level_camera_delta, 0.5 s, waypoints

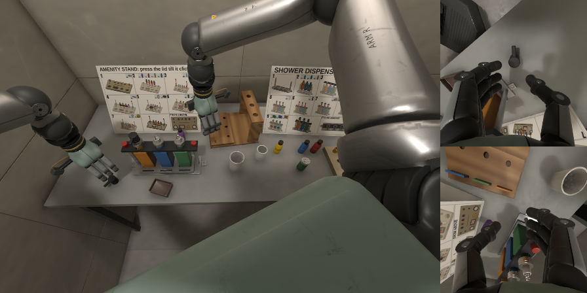R -52 499 450, 0 100 -1, 50 -1 -87, 45, tips 0 -32 145, 23 30 146, 0 30 146, -23 30 147. L -425 574 297, 5 100 -3, -81 6 59, 42, tips 0 31 145, 23 -29 147, 0 -29 147, -23 -29 147. Base. Head -26 55. Camera 666, 0 82 57, 100 0 0

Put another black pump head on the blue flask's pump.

R500500500500500500499t500500500i500500500m500500500r500500500 L494529495499484500501t500500500i500501500m500501500r500500500
